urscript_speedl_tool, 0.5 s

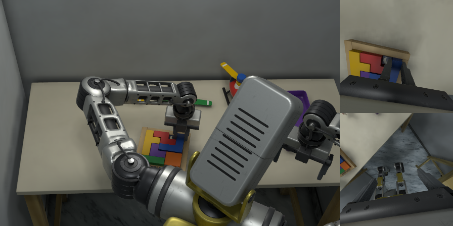R 393 1149 780, 0 100 0, 90 0 -44, 110. L 102 1403 1059, 0 100 -1, 99 0 -14, 24. Base. Camera 1448, 4 77 64, 100 -5 0

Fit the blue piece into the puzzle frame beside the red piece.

speedl(in_tool([0.000, 0.000, 0.000, 0.00, 0.00, 0.00]), a=5) # right
rq_move(0) # right
speedl(in_tool([0.000, 0.000, 0.005, 0.00, 0.00, 0.00]), a=5) # left
rq_move(229) # left
set_base([0.000, 0.000, 0.000])
